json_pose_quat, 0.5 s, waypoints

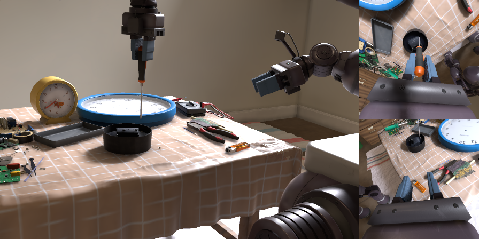R 572 -113 616, 41 81 -42, 89 -45 0, 36. L 726 152 683, -1 1 -100, -83 -55 0, 19. Camera -236 610 812, 83 -50 -27, -50 -86 4
{"right": {"position": [0.572, -0.113, 0.616], "rotation": [0.282, -0.717, -0.444, -0.457], "gripper": 0.036}, "left": {"position": [0.726, 0.152, 0.683], "rotation": [0.001, -0.881, 0.474, 0.004], "gripper": 0.019}}

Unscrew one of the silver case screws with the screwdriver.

{"right": {"position": [0.572, -0.113, 0.615]}, "left": {"position": [0.730, 0.146, 0.659], "rotation": [-0.001, -0.877, 0.481, 0.001], "gripper": 0.000}}
